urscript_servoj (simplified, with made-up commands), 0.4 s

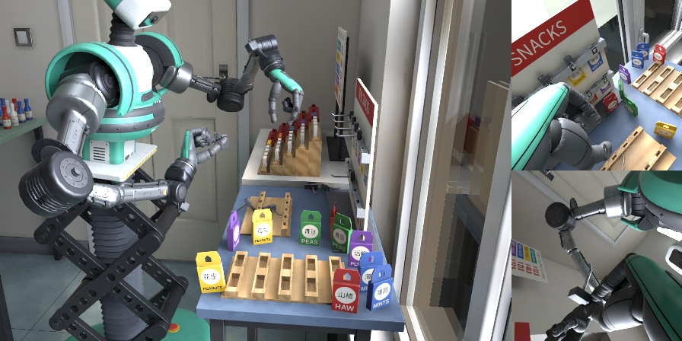R joints 25 68 -74 135 34 44 -80, 298 -13 244, 80 54 28, -61 70 38, 0, tips 16 37 125, 17 51 126, 6 45 62, -10 43 56, -22 42 51. L joints 63 35 -41 119 63 -89 47, 458 32 290, -15 -28 -95, -93 37 4, 17, tips 15 -24 124, 15 -70 125, 6 -43 74, -10 -40 66, -21 -39 60. Torso joints 255. Base. Camera 528 -1213 583, -11 94 -33, 99 11 0
right: servoj([0.4303, 1.1937, -1.2859, 2.3508, 0.5885, 0.7734, -1.3932])
right: rq_move(255)
right: set_thumb([0.016, 0.037, 0.125])
right: set_index([0.017, 0.051, 0.126])
right: set_middle([0.006, 0.045, 0.062])
right: set_ring([-0.010, 0.043, 0.056])
right: set_little([-0.022, 0.042, 0.051])
left: servoj([1.0980, 0.6194, -0.7131, 2.0699, 1.0996, -1.5567, 0.8253])
left: rq_move(209)
left: set_thumb([0.015, -0.024, 0.124])
left: set_index([0.015, -0.070, 0.125])
left: set_middle([0.006, -0.043, 0.074])
left: set_ring([-0.010, -0.040, 0.066])
left: set_little([-0.021, -0.039, 0.060])
set_torso([0.255])
set_base([0.000, 0.000, 0.0000])

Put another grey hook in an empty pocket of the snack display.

right: servoj([0.2711, 0.8980, -1.2210, 2.2099, 0.8071, 0.9927, -1.5154])
right: set_thumb([0.019, 0.049, 0.121])
right: set_index([0.018, 0.045, 0.123])
right: set_ring([-0.011, 0.042, 0.056])
